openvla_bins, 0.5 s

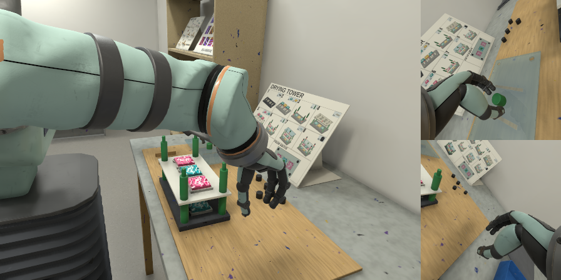R 75 99 409, -3 93 37, 86 -17 49, 36, tips 12 15 105, 20 64 106, 6 64 105. L -3 8 1046, -3 93 37, -96 -13 24, 37, tips 13 -15 104, 20 -64 105, 5 -64 105. Base. Camera 450, 3 -93 -37

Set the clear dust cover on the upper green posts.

128 128 128 128 128 128 116 128 128 128 128 128 128 128 128 128 128 135 131 128 128 128 67 128 124 128 128 135 128 128 133 128 128 128 128
